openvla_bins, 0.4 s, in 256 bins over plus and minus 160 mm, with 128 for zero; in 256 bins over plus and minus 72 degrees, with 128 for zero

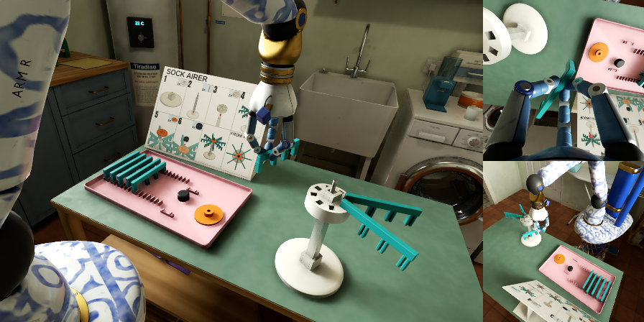R 55 -20 574, -5 85 53, -69 -42 60, 5, tips 0 -15 146, 6 5 144, -7 5 144. Camera 514, 8 -85 -53

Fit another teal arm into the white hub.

204 127 91 128 137 132 11 128 128 128 129 128 129 127 128 129
